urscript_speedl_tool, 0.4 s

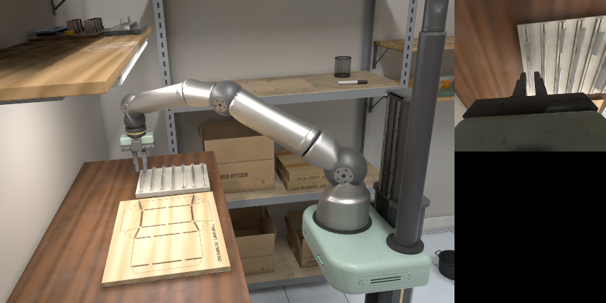R -329 547 1289, 0 100 0, 99 0 12, 16. Base. Camera 1515, -2 36 93, 100 5 0

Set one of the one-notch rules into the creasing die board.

speedl(in_tool([-0.001, -0.001, 0.010, 0.00, 0.00, 0.00]), a=5)
rq_move(218)
set_base([0.000, 0.000, 0.000])
